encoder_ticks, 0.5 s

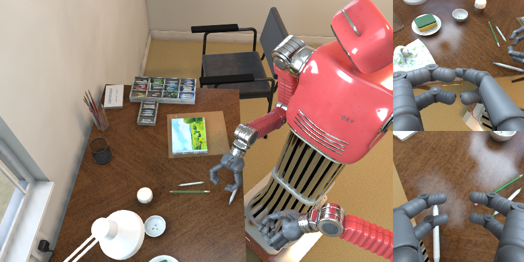R joints -17 -4 -5 131 4 -69 73, 415 -164 820, 67 17 -72, 30 -95 5, 32, tips 18 -24 131, 18 24 131, -18 24 131, -18 -24 131. L joints 60 54 -78 125 -132 44 -64, 479 77 945, 45 -58 -67, -79 -62 0, 0, tips 0 0 147, 18 -12 108, -18 -11 109, -18 11 108. Torso joints 474. Camera 901 208 1992, -41 -44 -80, -74 67 1
1853,2001,1989,3537,2089,1262,2875,32,18,-24,131,18,24,131,-18,24,131,-18,-24,131,2733,2661,1160,3473,548,2551,1316,0,0,0,147,18,-12,108,-18,-11,109,-18,11,108,474

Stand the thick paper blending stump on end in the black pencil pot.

1694,2035,1969,3553,2163,1402,2825,32,18,-24,131,18,24,131,-18,24,131,-18,-23,131,2733,2660,1160,3473,548,2552,1317,0,0,0,147,18,-11,108,-18,-12,109,-18,12,109,474
